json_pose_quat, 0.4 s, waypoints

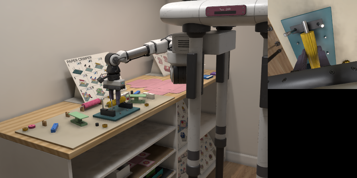R 622 16 937, 0 1 -100, 100 -1 0, 28. Base. Camera -369 1233 1381, 56 -79 -23, -82 -57 -4
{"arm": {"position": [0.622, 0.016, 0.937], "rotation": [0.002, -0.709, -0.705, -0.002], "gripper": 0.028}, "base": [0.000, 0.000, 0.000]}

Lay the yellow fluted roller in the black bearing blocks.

{"arm": {"position": [0.622, 0.016, 0.929], "rotation": [0.002, -0.707, -0.708, -0.003], "gripper": 0.000}}
